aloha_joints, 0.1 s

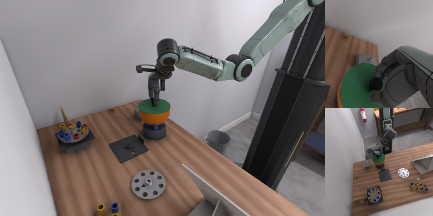R joints -4 39 71 -40 -113 87, 698 -81 1055, 0 0 -100, -14 -99 0, 27, tips 19 32 148, 32 80 150, 8 76 149, -13 52 67. Torso joints 783. Base. Camera 922 596 1401, -31 -82 -48, -94 34 3
[-0.070, 0.678, 1.237, -0.694, -1.972, 1.522, 0.24, 0.019, 0.032, 0.148, 0.032, 0.080, 0.150, 0.008, 0.076, 0.149, -0.013, 0.052, 0.067, 0.783, 0.000, 0.000, 0.000]

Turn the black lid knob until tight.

[-0.068, 0.618, 1.347, -0.690, -1.899, 1.349, 0.24, 0.020, 0.031, 0.148, 0.032, 0.081, 0.150, 0.008, 0.077, 0.149, -0.013, 0.052, 0.067, 0.783, 0.000, 0.000, 0.000]
